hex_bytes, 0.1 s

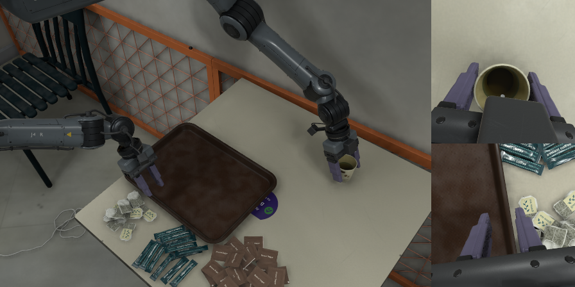R -252 1047 773, 32 90 -30, -67 0 -74, 36. L 319 1090 837, 25 92 -31, -78 0 -63, 70. Base. Camera 1879, -5 75 66, 100 7 0

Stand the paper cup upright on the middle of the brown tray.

8008008008008008009E1800800800800800800498800800800
